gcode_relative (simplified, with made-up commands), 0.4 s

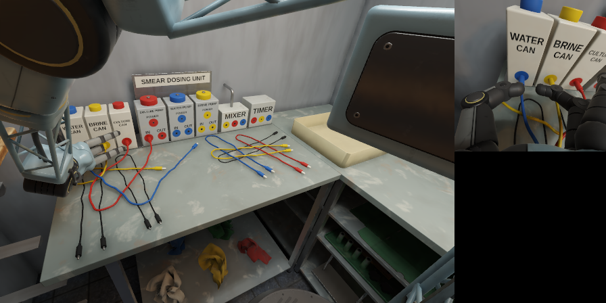R 915 328 871, 88 -36 -32, -33 -93 14, 19, tips 0 -22 158, 30 124 157, 0 20 160, -30 122 160. Camera 119 391 1332, 59 -58 -56, -67 -74 7

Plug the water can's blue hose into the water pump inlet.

G91 G1 X-45.2 Y-78.7 Z34.7 A-2.9 B-9.4 C-13.0 S18.1
